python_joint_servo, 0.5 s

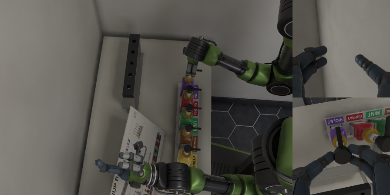R joints -2 -17 127 -35 -103 -106, 351 -258 263, -1 10 -99, -14 99 10, 22, tips 0 -19 144, 12 20 146, -12 20 146. L joints 15 -18 142 0 -12 0, 460 322 736, 45 12 88, 85 23 -47, 50, tips 0 34 146, 12 -33 147, -12 -33 147. Torso joints 837. Base. Camera 311 484 1548, 13 -39 -91, -96 -29 -1
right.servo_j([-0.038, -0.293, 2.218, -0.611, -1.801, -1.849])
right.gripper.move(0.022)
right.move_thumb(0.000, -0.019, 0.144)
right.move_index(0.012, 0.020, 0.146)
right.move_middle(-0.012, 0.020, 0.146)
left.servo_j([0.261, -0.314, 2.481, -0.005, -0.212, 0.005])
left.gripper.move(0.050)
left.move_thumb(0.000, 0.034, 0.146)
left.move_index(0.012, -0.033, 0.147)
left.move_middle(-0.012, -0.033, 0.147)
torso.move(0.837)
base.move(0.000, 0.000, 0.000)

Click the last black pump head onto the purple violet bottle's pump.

right.servo_j([-0.044, -0.301, 2.170, -0.610, -1.762, -1.817])
right.gripper.move(0.007)
right.move_thumb(0.000, 0.003, 0.135)
right.move_index(0.012, -0.001, 0.138)
right.move_middle(-0.012, -0.002, 0.138)
left.servo_j([0.259, -0.312, 2.480, -0.010, -0.213, 0.009])
left.move_middle(-0.012, -0.034, 0.147)
